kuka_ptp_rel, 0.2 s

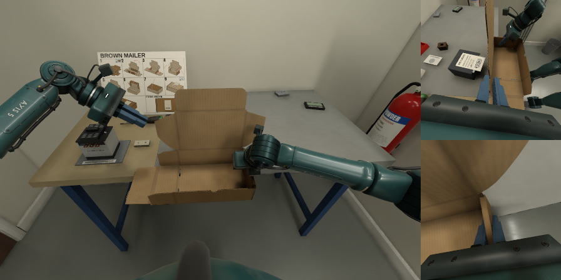R joints 57 41 -75 110 -144 79 -111, 509 -153 885, 52 0 -85, -2 -100 -1, 9. L joints 66 41 -49 74 -71 83 -71, 556 166 1054, 3 -76 -65, -98 9 -15, 9. Torso joints 417. Base. Head -4 41. Camera 112 -5 1353, 75 -5 -65, -7 -100 0

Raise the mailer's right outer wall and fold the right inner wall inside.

R: GRIP(0.2)
L: PTP_REL {A1 -5.55, A2 0.71, A3 1.54, A4 -2.35, A5 -0.26, A6 -2.97, A7 -15.78}
L: GRIP(0.4)
